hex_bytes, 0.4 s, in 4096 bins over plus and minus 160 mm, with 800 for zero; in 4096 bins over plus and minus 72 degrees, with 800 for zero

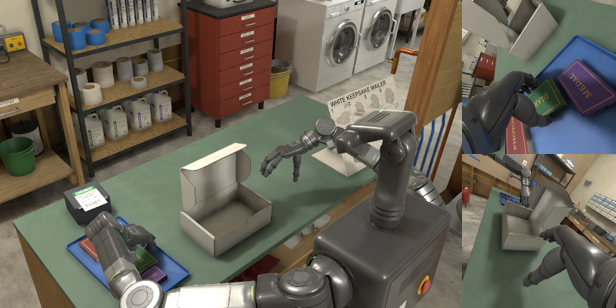R 183 891 1238, -29 93 -24, -92 -34 -20, 96, tips 15 -12 123, 21 104 125, 4 106 125, -13 107 122, -28 104 103. L -265 988 951, -15 98 14, -70 0 -71, 72, tips 16 -3 124, 21 -89 125, 4 -90 125, -13 -88 121, -28 -89 109. Base. Camera 1869, 1 54 84, 100 -1 0

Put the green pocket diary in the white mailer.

8008008008008008000008008008008008008008008008008008008008008008007F48007A88008008006F080F6C17D87FA8BA7F87FE87D7F6800823800800818804800800800
